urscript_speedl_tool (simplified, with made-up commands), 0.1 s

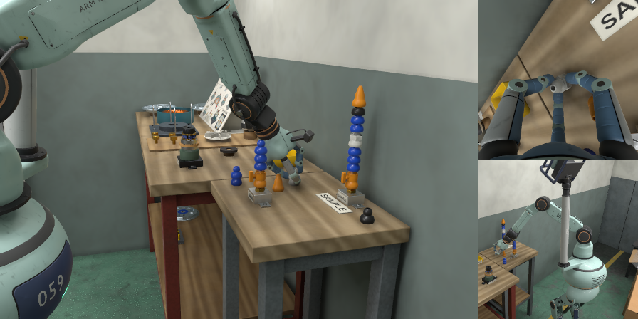R 147 333 1011, 49 81 33, -67 59 -46, 23, tips 0 -16 146, 19 11 146, -17 10 146. Base. Camera 1162, 0 28 96, 100 -1 0

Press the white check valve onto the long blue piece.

speedl(in_tool([0.000, -0.018, -0.026, 0.00, 0.00, 0.00]), a=5)
rq_move(242)
set_thumb([0.000, 0.000, 0.000])
set_index([0.000, 0.000, 0.000])
set_middle([0.000, 0.000, 0.000])
set_base([0.000, 0.000, 0.00])
